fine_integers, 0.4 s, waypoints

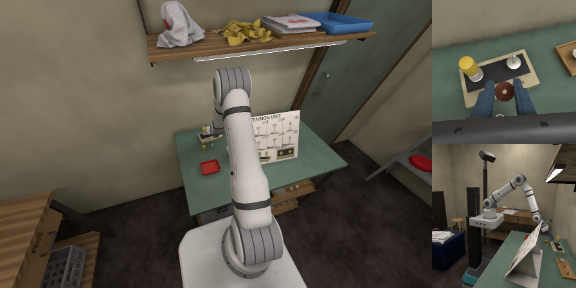R 716 -88 106, 68 -9 -73, -13 -99 0, 26. Base. Head -18 48. Camera -1 126 809, 64 -21 -74, -31 -95 0
71591,-8806,10560,28710,-1937,11312,2565,0,0,0,-3116,8364

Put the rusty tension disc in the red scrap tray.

56706,-2031,7489,29101,-609,11389,0,13,0,0,-3109,8362
